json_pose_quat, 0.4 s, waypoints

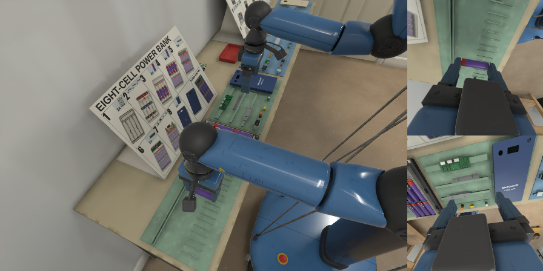R 421 -217 104, 0 0 -100, 0 -100 0, 94. L 409 218 71, 5 0 -100, -100 0 -5, 64. Base. Camera 270 422 626, 30 -53 -79, -91 -42 -7
{"right": {"position": [0.421, -0.217, 0.104], "rotation": [0.000, 1.000, 0.000, 0.000], "gripper": 0.094}, "left": {"position": [0.409, 0.218, 0.071], "rotation": [0.018, -0.707, 0.707, -0.015], "gripper": 0.064}, "base": [0.000, 0.000, 0.000]}

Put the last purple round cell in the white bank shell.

{"left": {"position": [0.440, 0.077, 0.071], "rotation": [0.034, -0.704, 0.709, -0.038], "gripper": 0.054}}
